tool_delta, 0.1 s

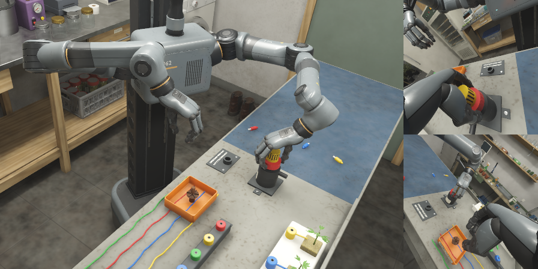R 14 653 868, 0 100 0, 97 0 -25, 26, tips 17 26 124, 25 68 125, 6 68 124, -15 69 121. L 302 785 932, 0 100 0, 100 0 8, 52, tips 18 -13 123, 27 -81 124, 6 -82 124, -15 -76 121. Base. Camera 887, 6 60 79, 100 -10 0

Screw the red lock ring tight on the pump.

R499500500500500500500t500500500i500500500m500500500r500500500 L499499500501501547485t499488498i500507499m500505499r500500499 B500500500
